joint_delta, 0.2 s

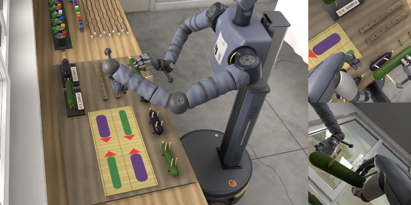R joints 25 48 -71 111 -103 -57 119, 505 -103 951, 96 27 -10, 2 28 96, 28, tips 15 24 124, 24 67 125, 6 68 125, -10 43 56, -22 42 51. L joints 71 19 -55 62 89 -105 51, 547 62 986, -79 -37 -50, -58 15 80, 66, tips 15 -6 124, 24 -87 126, 6 -87 125, -10 -40 66, -21 -39 60. Torso joints 679. Base. Camera 653 1295 2042, -13 -71 -69, -99 12 6

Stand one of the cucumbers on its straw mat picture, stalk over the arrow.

R522450482440405456539485t504525492i498487496m500489496r500500500l500500500 L524431493412498494491501t500500500i500500500m500500500r500500501l500500501 B500500500
